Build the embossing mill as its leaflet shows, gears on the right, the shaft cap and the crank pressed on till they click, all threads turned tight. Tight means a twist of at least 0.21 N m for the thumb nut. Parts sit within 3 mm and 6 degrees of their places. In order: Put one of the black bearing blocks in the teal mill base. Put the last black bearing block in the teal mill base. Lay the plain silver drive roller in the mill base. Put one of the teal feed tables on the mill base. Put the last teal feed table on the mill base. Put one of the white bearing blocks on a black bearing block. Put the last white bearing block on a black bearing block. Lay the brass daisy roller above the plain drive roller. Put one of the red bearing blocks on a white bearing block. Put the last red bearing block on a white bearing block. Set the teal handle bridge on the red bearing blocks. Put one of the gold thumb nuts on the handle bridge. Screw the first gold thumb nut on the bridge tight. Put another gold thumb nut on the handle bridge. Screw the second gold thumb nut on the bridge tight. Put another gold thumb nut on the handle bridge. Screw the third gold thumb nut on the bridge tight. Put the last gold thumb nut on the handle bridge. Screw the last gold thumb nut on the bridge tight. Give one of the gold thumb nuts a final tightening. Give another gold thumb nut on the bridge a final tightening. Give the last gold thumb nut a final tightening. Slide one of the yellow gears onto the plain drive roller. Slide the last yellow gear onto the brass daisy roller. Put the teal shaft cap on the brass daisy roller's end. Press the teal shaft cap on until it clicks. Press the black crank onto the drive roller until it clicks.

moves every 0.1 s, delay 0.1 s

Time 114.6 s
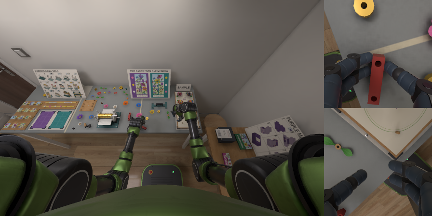C558 R528701353500600499571499430032t500475645i512524647m488524646e551656256 L448728347480598508537500593015t500516646i512484647m488484647e442657242 E500557

Lt500491496i500507497m500505498
Lt500485493i500511496m500509496
Lt500484493i500513496m500510496
Lt500486494i500513495m500511496
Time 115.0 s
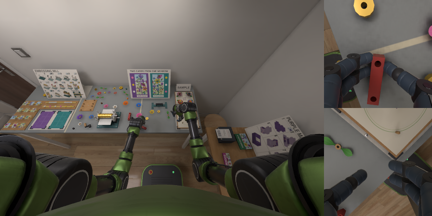C558 R528701353500600499571499430032t500475645i512524647m488524646e551656256 L448728347480598508537500593013t500514644i512485647m488484646e443657242 E500557

hold
hold
L499491499
L496480500500501500500
L485459503499505500500
